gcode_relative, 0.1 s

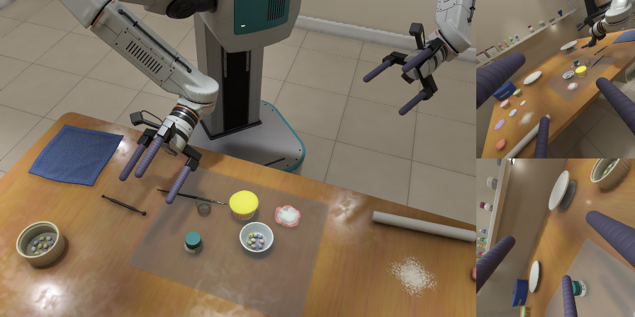R 579 -507 153, 60 -75 -27, -79 -53 -30, 116. L 612 86 237, 28 -96 -7, -94 -26 -24, 116. Camera 1114 -543 815, -59 28 -76, 42 91 1

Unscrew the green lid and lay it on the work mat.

T1 G91 G1 X2.6 Y6.7 Z-2.9 A2.1 B1.4 C0.6 S116.0
